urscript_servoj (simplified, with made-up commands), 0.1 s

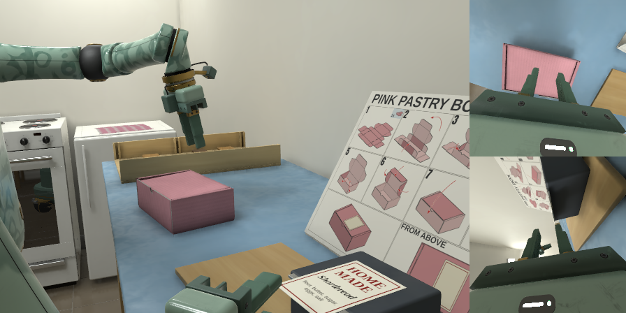R joints 56 97 -116 80 22 95 88, 325 -563 101, 87 50 -2, -3 0 -100, 30. L joints 94 9 -84 86 113 -113 113, 511 -13 165, 21 0 -98, 0 -100 0, 36. Torso joints 336. Base. Camera 122 -868 317, 49 85 -20, 86 -50 -4
right: servoj([0.9763, 1.6987, -2.0238, 1.3888, 0.3823, 1.6551, 1.5409])
right: rq_move(185)
left: servoj([1.6488, 0.1558, -1.4708, 1.5074, 1.9666, -1.9719, 1.9797])
left: rq_move(172)
set_torso([0.336])
set_base([0.000, 0.000, 0.0000])

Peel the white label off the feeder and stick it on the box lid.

right: servoj([0.9729, 1.6639, -2.0406, 1.3345, 0.3883, 1.7121, 1.5158])
left: servoj([1.6487, 0.1573, -1.4711, 1.5103, 1.9666, -1.9716, 1.9815])
